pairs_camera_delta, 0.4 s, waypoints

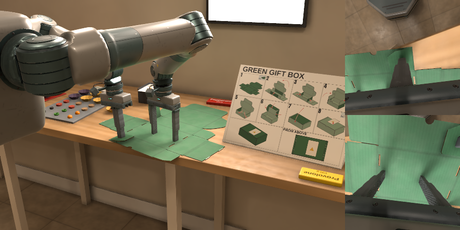R -30 75 1484, 3 93 37, -75 -22 62, 99. L -199 75 1483, 10 95 31, -75 -13 64, 0. Base. Camera 633, -3 -93 -37

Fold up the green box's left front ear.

R: position x=+0 y=+9 z=+1 rotation rx=+0.0 ry=-0.5 rz=-0.1 grip=+1 | L: position x=-24 y=-40 z=+6 rotation rx=+0.2 ry=+0.0 rz=+0.3 | base forward=+0 left=+0 turn_left=+0.0
